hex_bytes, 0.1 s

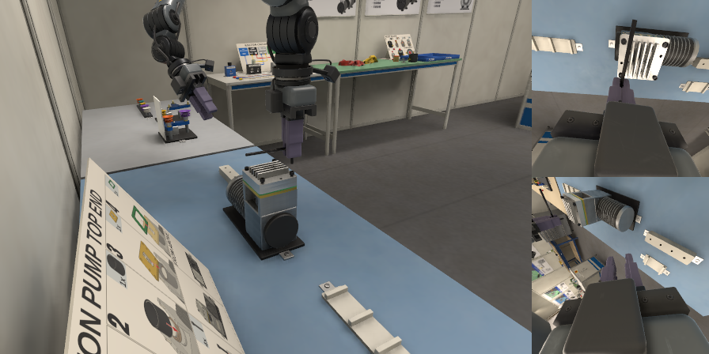R -158 207 879, 53 70 -47, -53 71 47, 20. L 43 219 601, 0 100 0, -35 0 94, 4. Base. Camera 434, -1 42 91, 100 3 0

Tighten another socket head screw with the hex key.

800800800800800800CA78067FE8058007FE7E5FFF800800800
